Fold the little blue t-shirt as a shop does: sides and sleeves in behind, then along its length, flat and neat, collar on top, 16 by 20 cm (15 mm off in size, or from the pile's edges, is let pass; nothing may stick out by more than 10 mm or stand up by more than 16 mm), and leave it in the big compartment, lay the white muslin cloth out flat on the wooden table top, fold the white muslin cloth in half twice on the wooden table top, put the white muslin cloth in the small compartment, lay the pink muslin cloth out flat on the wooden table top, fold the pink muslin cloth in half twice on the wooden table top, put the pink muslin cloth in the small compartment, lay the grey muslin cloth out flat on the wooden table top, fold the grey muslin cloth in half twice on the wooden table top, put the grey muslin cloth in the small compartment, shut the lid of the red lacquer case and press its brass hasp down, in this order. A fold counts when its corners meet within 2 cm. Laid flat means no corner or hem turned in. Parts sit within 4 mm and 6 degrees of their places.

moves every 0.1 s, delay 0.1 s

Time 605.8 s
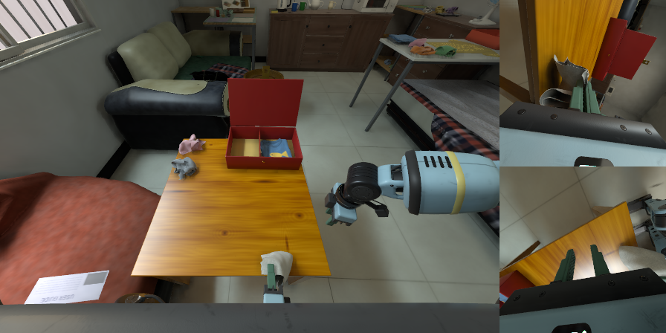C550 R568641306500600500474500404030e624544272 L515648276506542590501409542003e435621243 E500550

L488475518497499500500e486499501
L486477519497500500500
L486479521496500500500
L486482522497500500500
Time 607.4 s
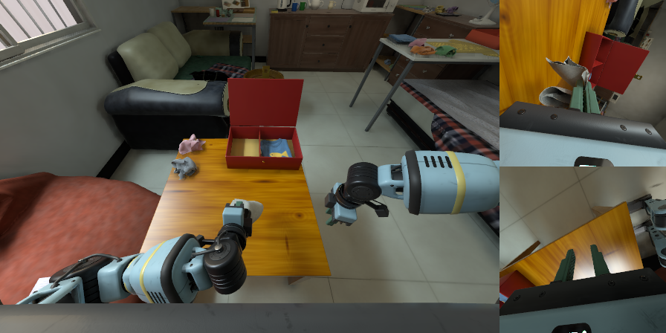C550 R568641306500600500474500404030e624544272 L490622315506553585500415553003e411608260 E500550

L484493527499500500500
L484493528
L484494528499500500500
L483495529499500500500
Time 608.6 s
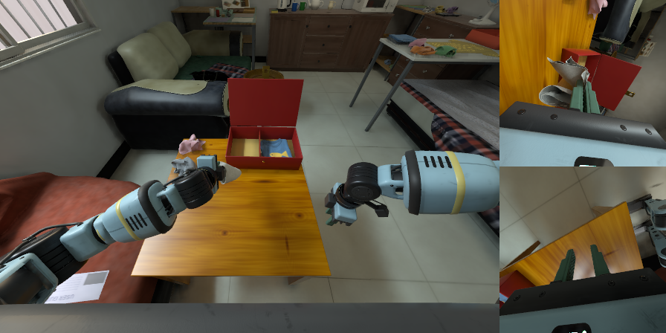C550 R568641307500600500474500404030e624544272 L469617351506556583500417556003e398594269 E500550

hold
hold
hold
L499500500
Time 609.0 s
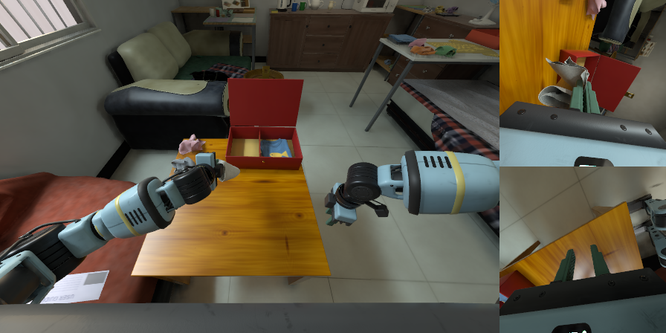C550 R568641307500600500474500404030e624544272 L469617352506556583500417556003e398594269 E500550

B500500499
L498500499 B500500498
L496500499 B500500497
L495500499500499501500 B500500496
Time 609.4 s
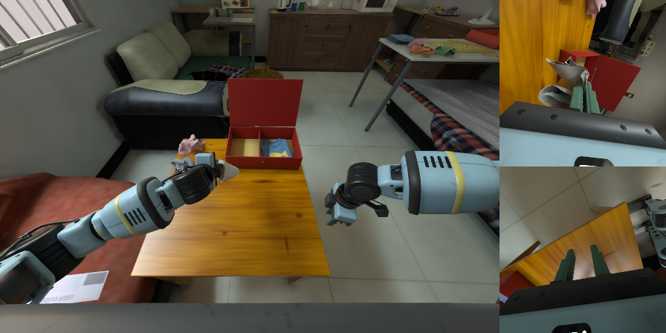C550 R568641307500600500474500404030e624544272 L468617352506556583500417556003e397594269 E500550

L494500498 B500500494
L493500498499498500500 B500500493
L492500498 B500500492
L490500498500498500500 B500500491
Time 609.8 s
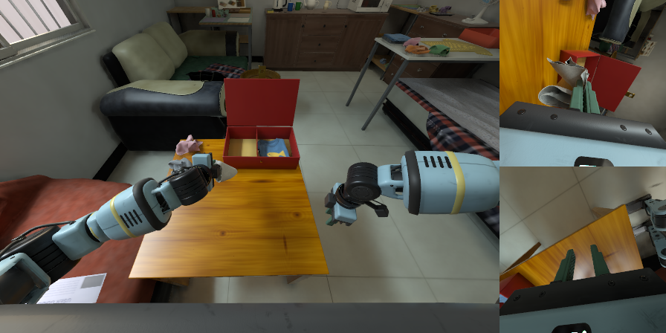C550 R568641307500600500474500404030e624544272 L465617351504556583499417556003e396593268 E500550

L489500498500498500500 B500500490
L488500497500498500500 B500501489
L487500496500497500500 B500501488
L486500496500497500500 B500500487
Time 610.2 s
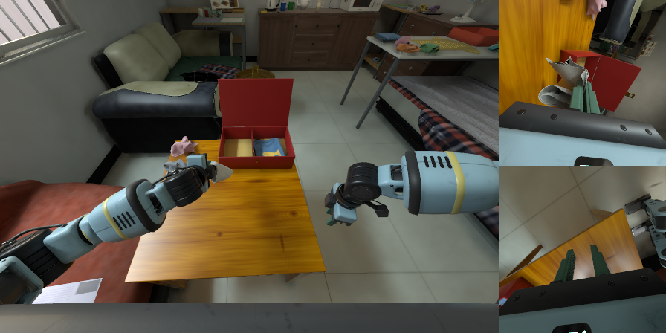C550 R568641307500600500474500404030e624544271 L460617350501556583497417556003e393593266 E500550

L485500496500497500500 B500500486
L484500496500497500500 B500500485
L483500495500497500500 B500500484
L482500494500497500500 B500500483
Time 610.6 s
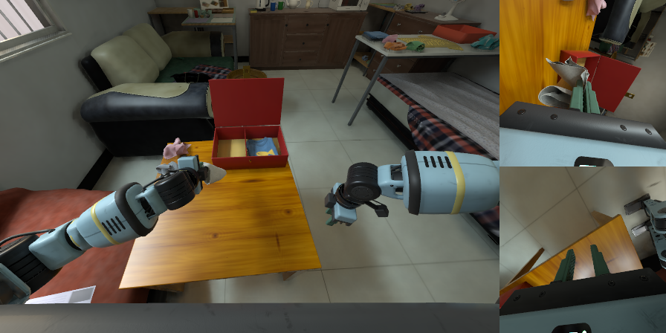C550 R568641307500600500474500404030e624544271 L453617348497556583495417556003e389592262 E500550

L482500493500497500500 B500501482
L482500493500496500500 B501501481
L480500493500496500500 B501500480
L480501493499496500500 B500500480
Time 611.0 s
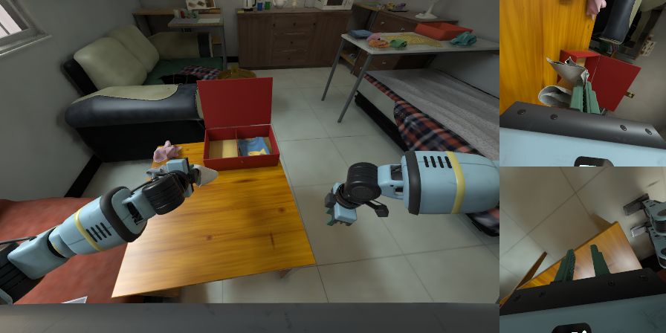C550 R568641307500600500474500404030e624544271 L445617345493556583492417555003e384591258 E500550

L479500492499495500500 B500500480
L479500490500495500500e486492490 B500500479
L478501490500496500500 B500501478
L478500490500496500500 B500501477
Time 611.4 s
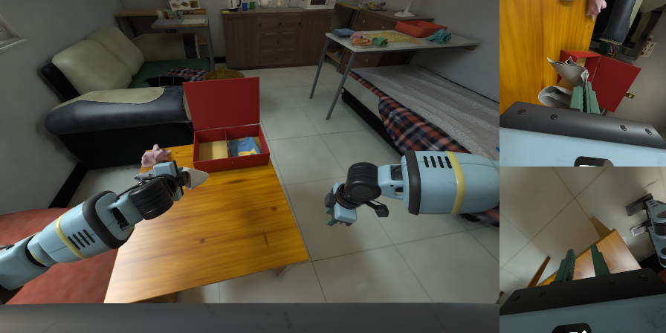C550 R568641307500600500474500404030e624544271 L436617341487556582488417555003e378588254 E500550

L478500489500495500500 B500500477
L477500489500495500500 B500500476
L478500488500495500500 B500500476
L477500487500495500500 B500501476
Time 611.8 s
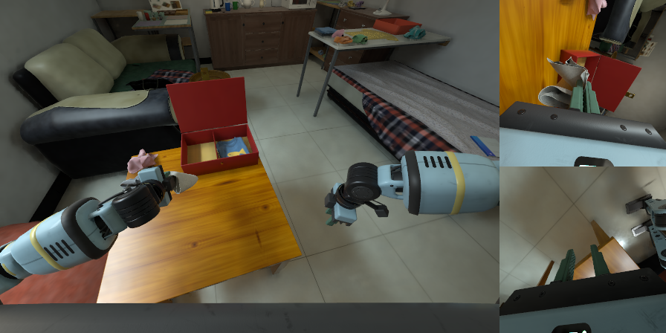C550 R568641307500600500474500404030e624544271 L426617336482556581484417553003e372585248 E500550

L477500487500495500500 B500501476
L477500487499495500500 B500500476
L478500486499495500500 B500500476
L478500485500495500500 B501500475
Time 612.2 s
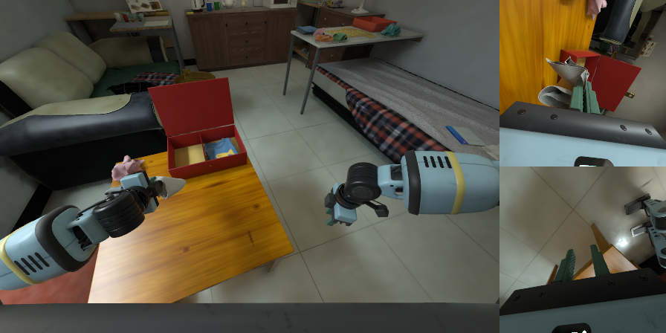C550 R568641307500600500474500404030e624544271 L416617330476556579480417553003e367580242 E500550

L478500485500495500500 B501501475
L478501485500495500500 B500501475
L479501484500495500500 B500500476
L479500483500495500500 B500500476
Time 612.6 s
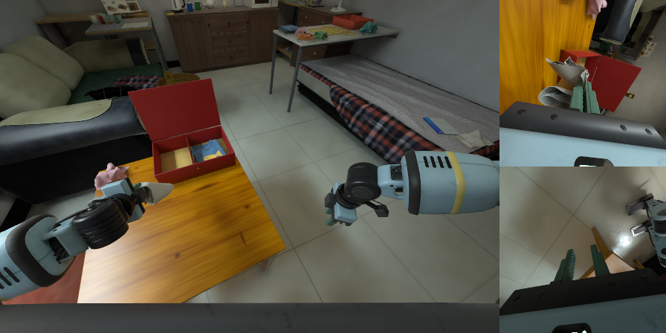C550 R568641306500600500474500404030e625544271 L406617323470556577476417550003e362574235 E500550

L480500484499495500500 B500501476
R500500500 L480500484499495500500 B500501475
L480501483500496500500 B500500476
L481500482500496500500 B500500477
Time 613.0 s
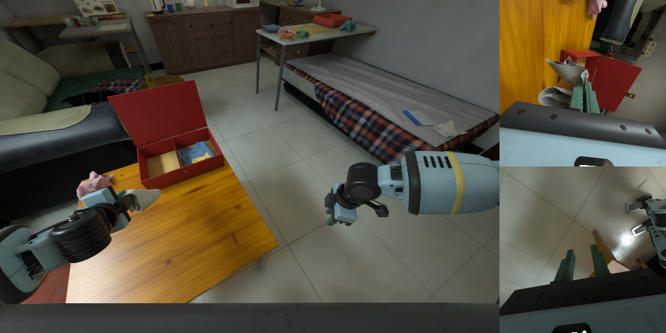C550 R568641306500600500474500404030e625544271 L397617316464556575472417549003e358566229 E500550

L482500483500495500500 B500500477
L482500483500495500500 B500500477
L483501483499496500500 B500501478
L484500484499496500500 B500501479
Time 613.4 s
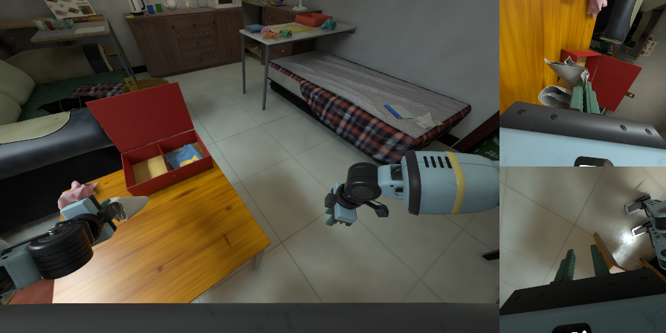C550 R568641306500600500474500404030e624544271 L389617309459556572469417547003e355557225 E500550

L485500484500496500500 B500500480
L486500484500496500500 B501500480
L486500484500496500500 B501500480
L486500485500496500500 B500501481
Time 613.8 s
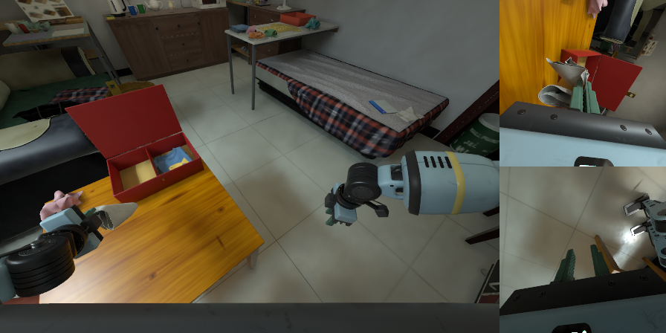C550 R568641307500600500474500404030e624544271 L382617302455556570467417545003e354549222 E500550

L488501485499496500500 B500501483
L489500486499496500500 B500500484
L489500487500497500500 B500500484
L490500487500497500500 B500500484
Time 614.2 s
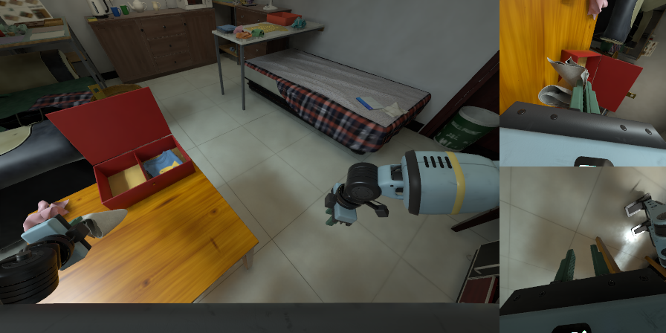C550 R568641306500600500474500404030e624544271 L377617295451556567464417543003e353542220 E500550

L491501487500497500500 B500500486
L492500489500497500500 B500500487
L493500490 B500500488
L493500490500498500500 B500500489
